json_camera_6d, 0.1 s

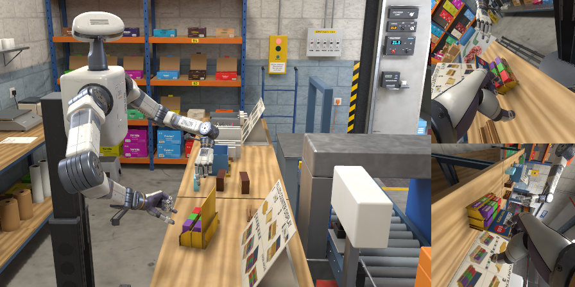R -158 266 1576, 85 52 13, 3 -29 96, 48, tips 15 3 125, 15 90 125, 6 43 74, -10 40 66, -21 39 60. L -62 158 1919, 4 96 29, 26 -29 92, 49, tips 15 -3 124, 15 -90 126, 6 -44 74, -10 -40 66, -21 -39 60. Base. Camera 890, 1 -96 -29
{"right": {"position": [-0.158, 0.266, 1.576], "rotation": [-0.534, 0.806, 0.257, 0.026, -0.288, 0.957], "gripper": 0.048, "thumb": [0.015, 0.003, 0.125], "index": [0.015, 0.090, 0.125], "middle": [0.006, 0.043, 0.074], "ring": [-0.010, 0.040, 0.066], "little": [-0.021, 0.039, 0.060]}, "left": {"position": [-0.062, 0.158, 1.919], "rotation": [-0.965, -0.036, 0.259, 0.258, -0.289, 0.922], "gripper": 0.049, "thumb": [0.015, -0.003, 0.124], "index": [0.015, -0.090, 0.126], "middle": [0.006, -0.044, 0.074], "ring": [-0.010, -0.040, 0.066], "little": [-0.021, -0.039, 0.060]}, "base": [0.000, 0.000, 0.000]}

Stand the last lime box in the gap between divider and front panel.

{"right": {"position": [-0.158, 0.267, 1.568], "rotation": [-0.534, 0.807, 0.252, 0.017, -0.288, 0.957], "gripper": 0.048, "thumb": [0.015, 0.002, 0.125], "index": [0.015, 0.090, 0.126], "middle": [0.006, 0.043, 0.074], "ring": [-0.010, 0.041, 0.066], "little": [-0.021, 0.039, 0.060]}, "left": {"position": [-0.062, 0.158, 1.919], "rotation": [-0.965, -0.036, 0.259, 0.258, -0.289, 0.922], "gripper": 0.049, "thumb": [0.015, -0.003, 0.124], "index": [0.015, -0.091, 0.125], "middle": [0.006, -0.044, 0.074], "ring": [-0.010, -0.040, 0.066], "little": [-0.021, -0.039, 0.060]}, "base": [0.000, 0.000, 0.000]}
